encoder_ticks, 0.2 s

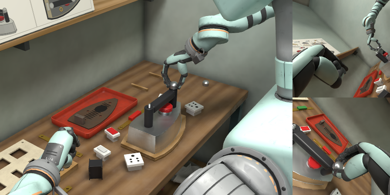R joints 124 98 -114 137 -134 64 -125, 458 -272 139, -1 0 -100, 100 4 -1, 16, tips 13 26 104, 20 54 105, 6 55 105. L joints 33 79 -35 125 14 24 47, 450 131 166, 33 -78 -53, -20 49 -85, 0, tips 18 -37 67, 15 -39 104, 5 -37 62. Torso joints 172. Base. Camera -43 596 650, 49 -72 -49, -82 -58 3
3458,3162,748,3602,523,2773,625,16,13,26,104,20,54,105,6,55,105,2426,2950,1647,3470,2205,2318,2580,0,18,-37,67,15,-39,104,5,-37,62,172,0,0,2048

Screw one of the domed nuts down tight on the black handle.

3457,3053,771,3609,412,3045,898,1,14,38,100,19,49,104,5,49,103,2427,2950,1646,3470,2205,2317,2580,0,18,-37,67,15,-39,105,5,-36,62,172,0,0,2048
